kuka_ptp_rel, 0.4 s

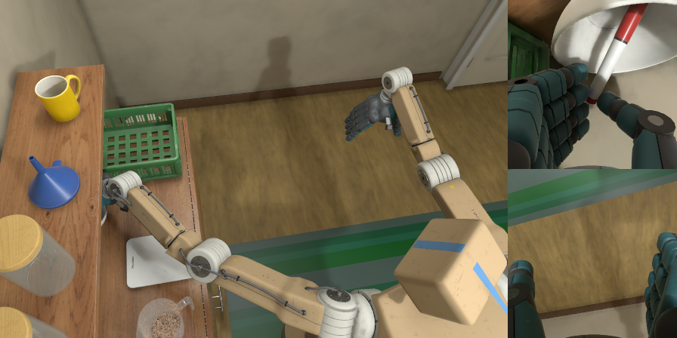R joints 86 14 40 18 -116 -62, 730 -158 888, 1 -2 -100, 26 97 -1, 156, tips 0 -96 181, 43 93 184, 14 93 184, -14 93 184, -43 93 184. L joints 55 66 31 14 -54 -57, 612 935 904, 33 74 -58, -90 44 4, 10, tips 0 20 180, 43 -16 184, 14 -16 184, -14 -16 184, -43 -16 184. Torso joints 315. Camera -83 509 2039, 52 -13 -84, -18 -98 4

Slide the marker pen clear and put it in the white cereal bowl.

L: GRIP(16.8)
L: SET_thumb({thumb_x 0.0, thumb_y 3.6, thumb_z 0.2})
L: SET_index({index_x 0.0, index_y -4.4, index_z 0.3})
L: SET_middle({middle_x 0.0, middle_y -4.4, middle_z 0.2})
L: SET_ring({ring_x 0.0, ring_y -4.4, ring_z 0.3})
L: SET_little({little_x 0.0, little_y -4.4, little_z 0.3})
